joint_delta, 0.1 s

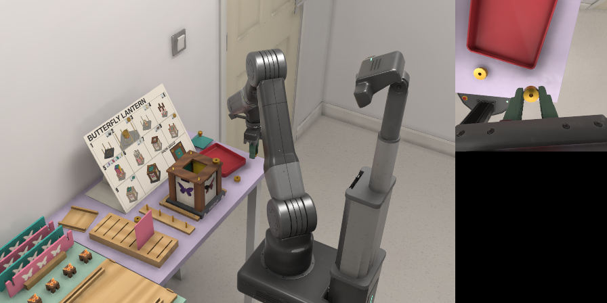R joints 41 43 87 0 50 -52, 394 -383 66, 0 0 -100, 19 -98 0, 24. Torso joints 489. Base. Camera -444 1200 1378, 42 -69 -59, -85 -52 1

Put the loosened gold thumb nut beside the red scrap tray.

R516536500501464593477 B500500500
